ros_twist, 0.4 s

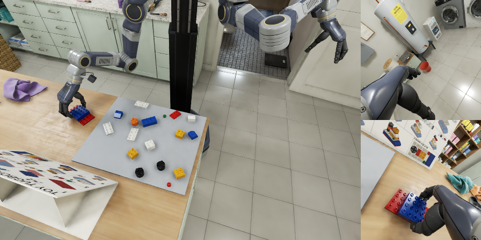R 398 -476 23, 2 0 -100, 83 -56 2, 57, tips 16 9 124, 24 81 125, 7 81 125, -10 43 56, -22 42 51. L 240 592 259, 1 0 -100, -62 -78 0, 96, tips 15 12 123, 21 -106 124, 4 -106 125, -13 -107 122, -28 -104 102. Base. Camera 1009 10 702, -65 0 -76, -3 100 2

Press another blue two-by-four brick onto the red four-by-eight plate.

right_twist: {linear: {x: 0.001, y: 0.000, z: 0.019}, angular: {x: 0.00, y: 0.00, z: 0.00}}
right_gripper: {position: 0.043}
right_thumb: {thumb_x: 0.000, thumb_y: 0.000, thumb_z: 0.000}
right_index: {index_x: 0.000, index_y: 0.000, index_z: 0.000}
right_middle: {middle_x: 0.000, middle_y: 0.000, middle_z: 0.000}
right_ring: {ring_x: 0.000, ring_y: 0.000, ring_z: 0.000}
right_little: {little_x: 0.000, little_y: 0.000, little_z: 0.000}
left_twist: {linear: {x: 0.002, y: -0.003, z: 0.001}, angular: {x: 0.00, y: 0.00, z: 0.00}}
left_gripper: {position: 0.096}
left_thumb: {thumb_x: 0.000, thumb_y: 0.000, thumb_z: 0.000}
left_index: {index_x: 0.000, index_y: 0.000, index_z: 0.000}
left_middle: {middle_x: 0.000, middle_y: 0.000, middle_z: 0.000}
left_ring: {ring_x: 0.000, ring_y: 0.000, ring_z: 0.000}
left_little: {little_x: 0.000, little_y: 0.000, little_z: 0.000}
cmd_vel: {linear: {x: 0.000, y: 0.000}, angular: {z: 0.000}}
